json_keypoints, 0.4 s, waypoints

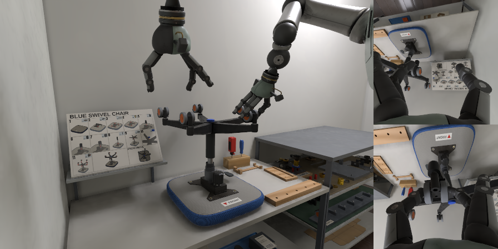R 466 -110 466, 41 -16 -90, 42 91 3, 42, tips 0 -30 143, 23 88 141, 0 29 145, -23 82 144. L 535 325 581, 28 -23 -93, 60 80 -2, 86, tips 0 52 145, 23 -103 129, 0 -51 147, -23 -103 129. Base. Camera 163 726 568, 61 -77 -17, -79 -62 -2
{"right": {"points": [417.0, -91.8, 573.6, 453.0, -138.4, 464.6, 478.9, -82.5, 466.7], "thumb": [0.0, -30.5, 143.3], "index": [23.0, 87.7, 140.9], "middle": [0.0, 28.8, 144.9], "ring": [-23.0, 82.0, 143.9]}, "left": {"points": [500.9, 352.8, 692.2, 566.8, 367.0, 579.7, 502.9, 282.6, 581.4], "thumb": [0.0, 52.3, 145.0], "index": [23.0, -102.6, 128.8], "middle": [0.0, -51.2, 146.7], "ring": [-23.0, -102.8, 129.1]}, "base": [0.0, 0.0, 0.000]}

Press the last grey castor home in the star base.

{"right": {"points": [418.7, -92.3, 574.2, 456.1, -131.6, 464.6, 475.9, -89.0, 466.2], "thumb": [0.0, -0.1, 132.6], "index": [23.0, 89.8, 139.6], "middle": [0.0, -14.7, 125.3], "ring": [-23.0, 81.6, 144.0]}, "left": {"points": [503.5, 352.6, 691.8, 569.1, 366.6, 579.3, 505.7, 282.8, 581.0], "thumb": [0.0, 51.9, 145.0], "index": [23.0, -102.7, 128.7], "middle": [0.0, -51.3, 147.1], "ring": [-23.0, -102.8, 129.2]}, "base": [0.1, 0.1, 0.000]}
